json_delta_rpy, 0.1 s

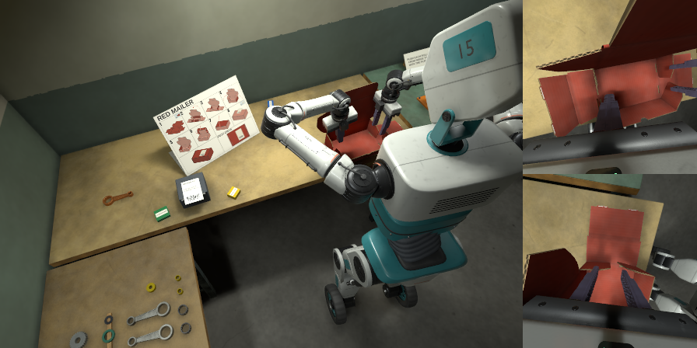R 500 -101 880, 1 0 -100, -99 -12 -1, 53. L 458 103 906, 13 -19 -97, 10 -97 20, 0. Base. Camera -380 553 1895, 60 -6 -80, -20 -98 -7

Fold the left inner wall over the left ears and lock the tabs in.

{"left": {"position": {"x": -5.4, "y": 17.9, "z": 10.5}, "rotation": {"roll": 1.4, "pitch": -3.2, "yaw": 0.2}}}
